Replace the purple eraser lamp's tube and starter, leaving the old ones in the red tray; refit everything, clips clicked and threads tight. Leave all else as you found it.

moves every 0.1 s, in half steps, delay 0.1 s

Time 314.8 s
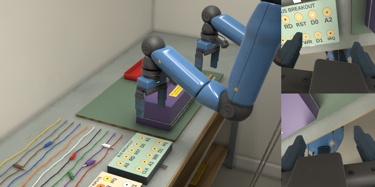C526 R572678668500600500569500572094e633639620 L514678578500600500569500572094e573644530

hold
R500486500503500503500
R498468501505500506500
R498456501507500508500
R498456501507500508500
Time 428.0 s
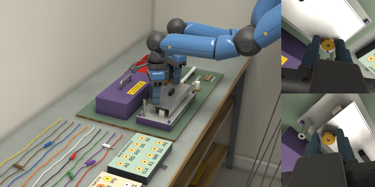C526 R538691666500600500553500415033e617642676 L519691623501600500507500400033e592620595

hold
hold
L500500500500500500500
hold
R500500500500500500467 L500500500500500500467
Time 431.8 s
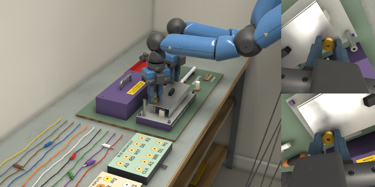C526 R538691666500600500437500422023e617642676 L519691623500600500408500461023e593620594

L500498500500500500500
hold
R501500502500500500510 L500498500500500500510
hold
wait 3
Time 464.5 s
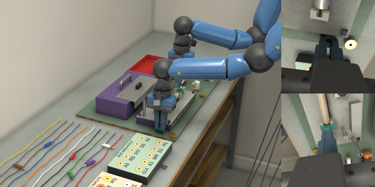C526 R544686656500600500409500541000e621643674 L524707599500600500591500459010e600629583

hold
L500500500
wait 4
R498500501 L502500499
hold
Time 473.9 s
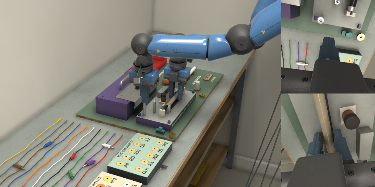C526 R540700647500600499409501541026e617642671 L510683606507598516591500459000e584614583

hold
hold
R500498500500500500497
hold
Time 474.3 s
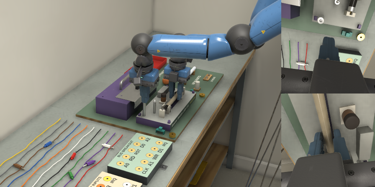C526 R540700647500600499409501541020e617642671 L510683606507598516591500459000e584614583

R500498500500500500497
hold
R500500500501500502497
hold
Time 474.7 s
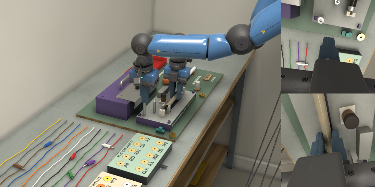C526 R540700647500600500409501541015e617642671 L510683606507598516591500459000e584614583

R502500499500500500497
hold
R500500500
R500498500
R501488502
R500472500500500500497
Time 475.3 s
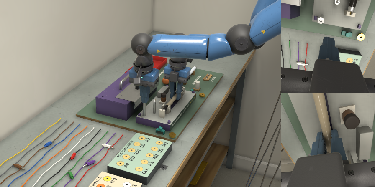C526 R540700647500600500409500541015e617642671 L510683606507598516591500459000e584614583

R500458500
R500446503
R496442517
R489444533501500502500
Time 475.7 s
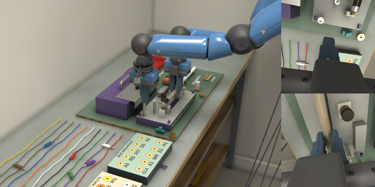C526 R540691648500600500409500541015e616642671 L510683606507598516591500459000e584614583

R482462561
R474482586
R472492599501500502500
R473496600
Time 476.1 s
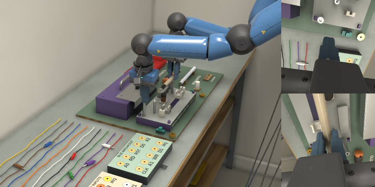C526 R537683660499600500409499541015e614641674 L510683606507598516591500459000e584614583

R472498599501500502500
R472498599503500503500
R472502599
R472506599501500502500
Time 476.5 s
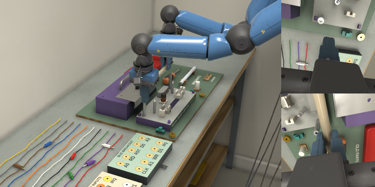C526 R530682683498600501409498541015e610640680 L510683606507598516591500459000e584614583

R471510600501500504500
R472514599
R472518596
R471518597503502503500
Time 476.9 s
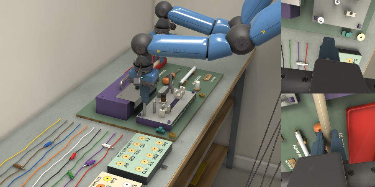C526 R524685705496600501409496541015e604637688 L510683606507598516591500459000e584614583

R472520596
R474518589503500503500
R478514569
R485510547
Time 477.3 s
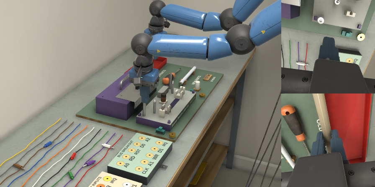C526 R518689726495600502409494542015e596631697 L510683606507598516591500459000e584614583

R493504522
hold
hold
hold
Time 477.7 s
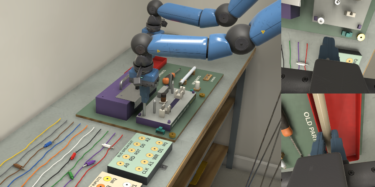C526 R516691733494600502409494541015e593629700 L510683606507598516591500459000e584614583

hold
hold
R502510514
R504520529
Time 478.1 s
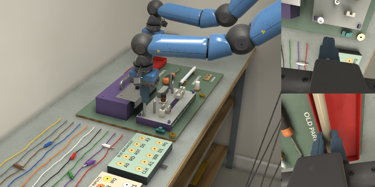C526 R516691733494600503409494541015e593629700 L510683606507598516591500459000e584614583

R506532543
R507542550
R507548547
R506552537
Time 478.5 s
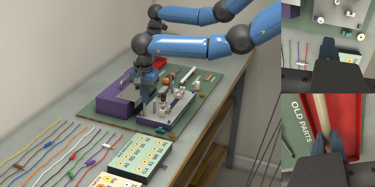C526 R517699743494600502409494541015e591626705 L510683606507598516591500459000e584614583

R503546521
R501534507
R500524500
R500518500
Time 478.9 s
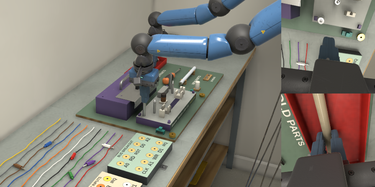C526 R518709747494600502409494541015e586620710 L510683606507598516591500459000e584614583

R500510500
hold
hold
R500498500500498500519
hold
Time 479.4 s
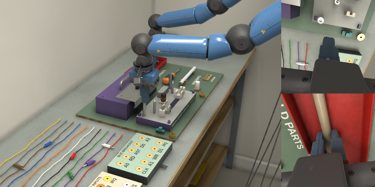C526 R518711747494600503409494541015e585619710 L510683606507598516591500459000e584614583

hold
R502500499
hold
hold
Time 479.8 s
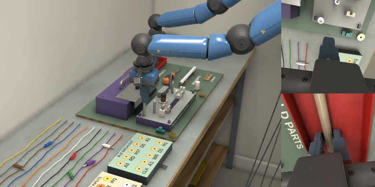C526 R518711747494600503409494541029e585619710 L510683606507598516591500459000e584614583

R500496500
R500478500
R500458500
R505444496
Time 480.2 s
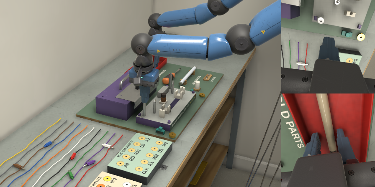C526 R518709747494600502409494541034e586620710 L510683606507598516591500459000e584614583

R513442491
R536458477499500498500
R561480463497500497500
R577490451499500496500
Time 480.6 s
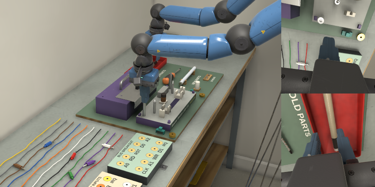C526 R521698744494600502409494541034e594628705 L510683606507598516591500459000e584614583

R585492445499500496500
R590492442497500497500
R590492442497500497500
R589494444498500494500
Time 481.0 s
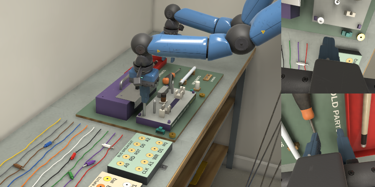C526 R539695733496600501409496541034e612640695 L510683606507598516591500459000e584614583

R583494446
R565494456499500496500
R544496472
R522500486
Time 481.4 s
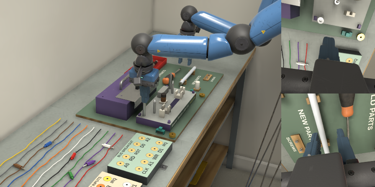C526 R557694721499600501409499541034e628645686 L510683606507598516591500459000e584614583

R507502496499500498500
hold
hold
R506508513500500500497
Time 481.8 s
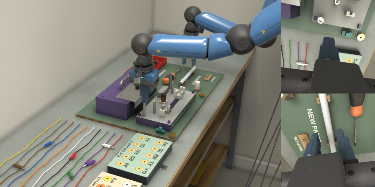C526 R559694720500600500409500541034e631645685 L510683606507598516591500459000e584614583

R512518529
R516536537
R515548535500500500497
R510550523500500500497
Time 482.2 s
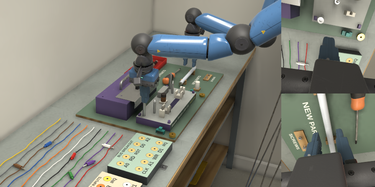C526 R562698725500600500409500541031e631645686 L510683606507598516591500459000e584614583

R504542510
R501534502
R502526499
R502514499
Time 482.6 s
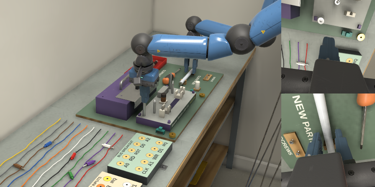C526 R563708728500600500409500541028e631645686 L510683606507598516591500459000e584614583

hold
hold
R500498500500500500497
hold
hold
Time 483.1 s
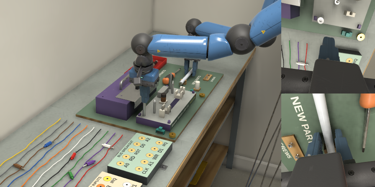C526 R563710728500600500409500541028e631645686 L510683606507598516591500459000e584614583

R500500500500500500497
hold
R500498500500500500497
hold
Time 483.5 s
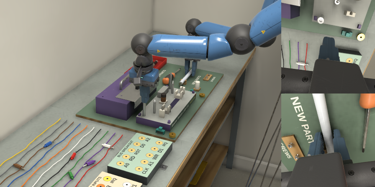C526 R563710728500600500409500541022e631645686 L510683606507598516591500459000e584614583

R500500500500500500497
R500500500
R500500500500500500497
hold
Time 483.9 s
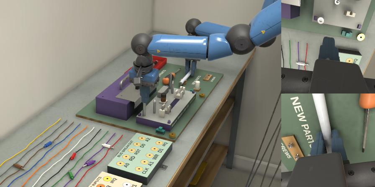C526 R563710728500600500409500541016e631645686 L510683606507598516591500459000e584614583

R500500500500500500497
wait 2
R500496500
R500486500
R500472500
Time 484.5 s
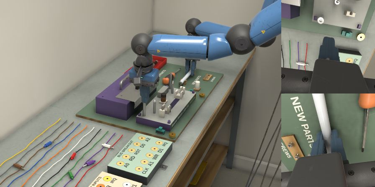C526 R563709728500600500409500541015e631645686 L510683606507598516591500459000e584614583

R500458497
R499448490
R492450467
R484458442
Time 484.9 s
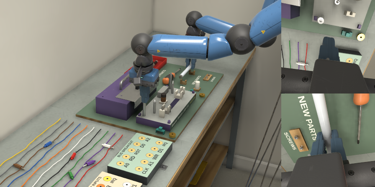C526 R562700726500600500409500541015e631645686 L510683606507598516591500459000e584614583

R480462422
R478462413
R475462410
R474464409
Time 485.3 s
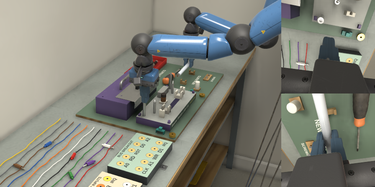C526 R558691709500600500409500541015e632645683 L510683606507598516591500459000e584614583

R474470409
R474476406
R474484403
R471492403
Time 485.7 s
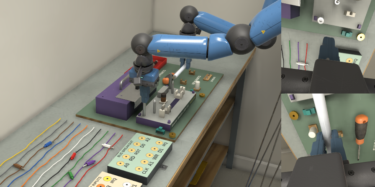C526 R552685688500600500409500541015e630645681 L510683606507598516591500459000e584614583

R471500403
R474508403
R472514405
R472518405
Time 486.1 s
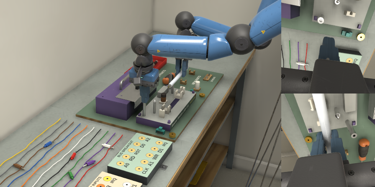C526 R546686667500600501409500541015e624644677 L510683606507598516591500459000e584614583

R475522413
R480528425
R488534452
R493536480
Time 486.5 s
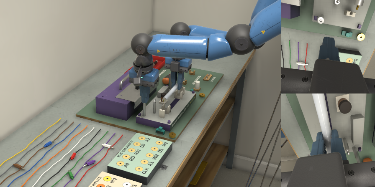C526 R541691649500600500409500541015e617642672 L510683606507598516591500459000e584614583

R499522496
R500506500
hold
hold
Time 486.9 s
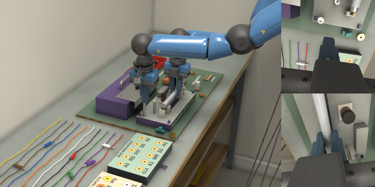C526 R540695647500600500409500541015e616642671 L510683606507598516591500459000e584614583

R500508500
R501518502
R501520502
R501516502
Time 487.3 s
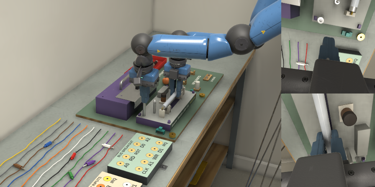C526 R540698648500600500409500541015e616642671 L510683606507598516591500459000e584614583

R501514502
R500514500
hold
hold
